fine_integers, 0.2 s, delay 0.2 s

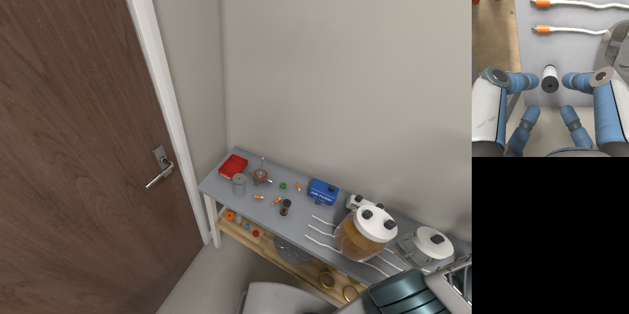R 449 -479 133, 0 0 -100, 84 54 0, 50, tips 0 -34 157, 35 0 158, 0 35 157, -35 0 158. Base. Camera 17 189 723, 67 23 -71, 33 -95 0
44885,-47877,13310,15021,27587,35,4999,0,-3446,15731,3504,0,15790,0,3453,15720,-3487,0,15775,0,0,0

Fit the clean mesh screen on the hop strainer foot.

44950,-47764,12597,15042,27526,10,5057,0,-3427,15731,3538,0,15791,0,3546,15713,-3483,0,15776,4,0,2
